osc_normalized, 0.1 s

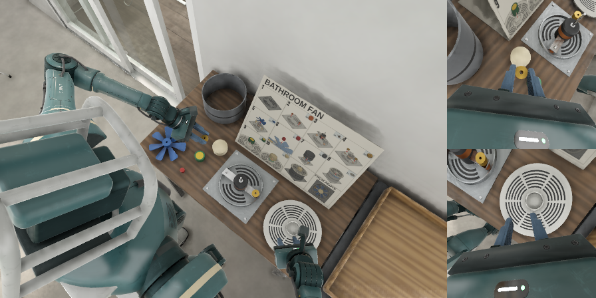R 333 -293 85, 28 37 -89, 79 -62 0, 37. L 385 157 84, 35 -54 -77, -84 -54 -1, 25. Base. Camera 155 -243 1051, 24 30 -92, 73 -68 -4

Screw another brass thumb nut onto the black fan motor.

[0.000, 0.000, 0.000, 0.000, 0.000, 0.000, 0.33, -0.024, -0.149, 0.011, 0.001, 0.001, -0.049, 1.00, 0.000, 0.000, 0.000]
